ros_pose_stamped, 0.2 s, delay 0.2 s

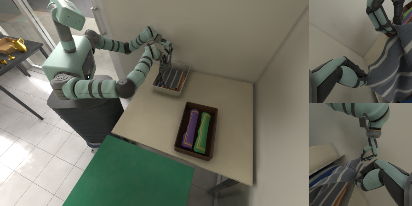R 594 92 220, 31 6 -95, 34 92 17, 0, tips 17 35 103, 18 46 105, 5 42 105. L 642 231 208, 32 -1 -95, -88 38 -30, 0, tips 12 -30 105, 19 -42 106, 5 -42 106. Base. Camera 555 -723 838, -4 61 -79, 100 -2 -7
right_pose: {position: {x: 0.5944, y: 0.0921, z: 0.2202}, orientation: {x: 0.186, y: 0.969, z: 0.057, w: 0.150}}
right_gripper: {position: 0.0000}
right_thumb: {thumb_x: 0.0168, thumb_y: 0.0348, thumb_z: 0.1033}
right_index: {index_x: 0.0178, index_y: 0.0462, index_z: 0.1055}
right_middle: {middle_x: 0.0051, middle_y: 0.0423, middle_z: 0.1048}
left_pose: {position: {x: 0.6423, y: 0.2309, z: 0.2080}, orientation: {x: -0.550, y: 0.819, z: -0.094, w: 0.135}}
left_gripper: {position: 0.0000}
left_thumb: {thumb_x: 0.0119, thumb_y: -0.0303, thumb_z: 0.1054}
left_index: {index_x: 0.0193, index_y: -0.0423, index_z: 0.1056}
left_middle: {middle_x: 0.0055, middle_y: -0.0425, middle_z: 0.1064}
base: {forward: 0.0000, left: 0.0000, turn_left: 0.000}

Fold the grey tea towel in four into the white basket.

right_pose: {position: {x: 0.5655, y: 0.1049, z: 0.1876}, orientation: {x: 0.184, y: 0.976, z: 0.048, w: 0.107}}
right_thumb: {thumb_x: 0.0183, thumb_y: 0.0675, thumb_z: 0.0822}
right_index: {index_x: 0.0157, index_y: 0.0210, index_z: 0.0908}
right_middle: {middle_x: 0.0039, middle_y: 0.0307, middle_z: 0.0979}
left_pose: {position: {x: 0.6131, y: 0.2441, z: 0.1744}, orientation: {x: -0.558, y: 0.822, z: -0.067, w: 0.095}}
left_thumb: {thumb_x: 0.0149, thumb_y: -0.0555, thumb_z: 0.0948}
left_index: {index_x: 0.0155, index_y: -0.0265, index_z: 0.0980}
left_middle: {middle_x: 0.0043, middle_y: -0.0324, middle_z: 0.1008}
